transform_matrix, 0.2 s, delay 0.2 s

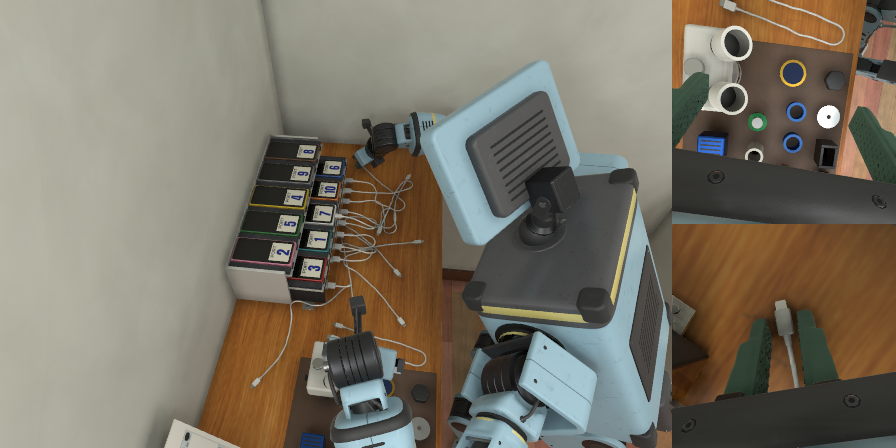R 688 -356 16, 46 -20 -86, -42 -91 -1, 22. L 336 335 278, 11 -40 -91, -97 -25 0, 110. Base. Camera 181 655 1125, 33 -53 -78, -88 -47 -5
right matrix: 0.783 -0.419 0.459 0.688 -0.366 -0.908 -0.203 -0.356 0.502 -0.009 -0.865 0.016; gripper: 0.022
left matrix: 0.227 -0.968 0.105 0.336 -0.884 -0.251 -0.395 0.335 0.409 -0.003 -0.912 0.278; gripper: 0.110
base: 0.000 0.000 0.000

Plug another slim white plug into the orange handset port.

right matrix: 0.780 -0.427 0.458 0.688 -0.374 -0.904 -0.207 -0.356 0.502 -0.010 -0.865 0.015; gripper: 0.000
left matrix: 0.227 -0.968 0.105 0.335 -0.884 -0.250 -0.396 0.335 0.409 -0.003 -0.912 0.278
